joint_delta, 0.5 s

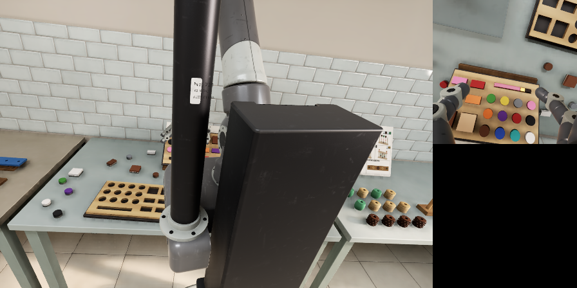R joints -4 30 1 115 -11 41 -92, 544 46 203, 0 1 -100, 5 100 1, 113, tips 0 -73 176, 30 125 157, 0 63 178, -30 125 157. Torso joints 880. Base. Camera -347 206 689, 84 -27 -48, -24 -96 11

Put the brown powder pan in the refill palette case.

R459543504472512480562464t500515500i500500500m500477500r500500500 B500500500
